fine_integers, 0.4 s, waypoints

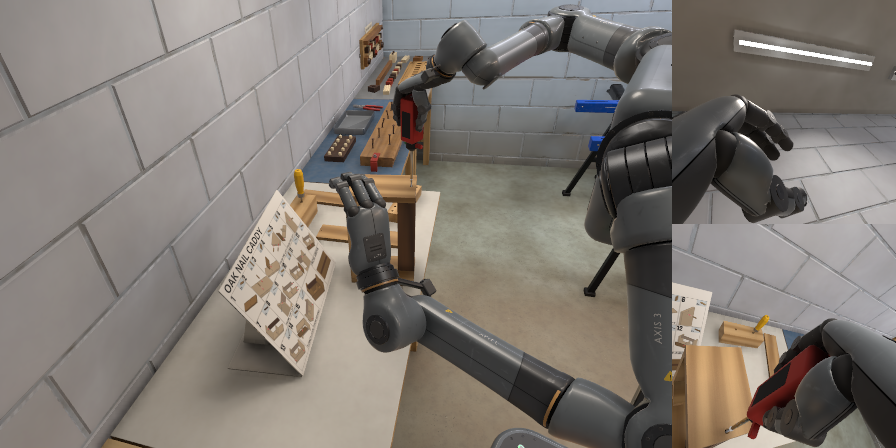R 552 -90 477, 7 -1 -100, 96 -26 7, 35, tips 16 20 123, 26 71 125, 6 72 124, -14 67 121. L 459 294 504, 85 -51 9, 12 3 -99, 41, tips 17 -18 123, 26 -76 125, 6 -76 124, -15 -77 121. Base. Camera 77 811 892, 52 -64 -57, -81 -58 -8
55164,-8967,47722,24603,18753,719,3507,1578,2024,12324,2574,7128,12461,560,7234,12437,-1442,6748,12079,45872,29380,50421,-7823,15299,-15877,4145,1664,-1764,12339,2613,-7552,12490,560,-7566,12417,-1526,-7668,12056,0,0,0

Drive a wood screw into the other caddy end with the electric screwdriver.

55181,-9050,47280,24671,18719,625,2057,2472,7095,9835,2374,4223,11441,560,5333,11737,-1539,6105,11935,45947,29351,50400,-7825,15296,-15899,4193,1664,-1727,12344,2591,-7538,12459,560,-7572,12413,-1542,-7672,12053,-12,0,0
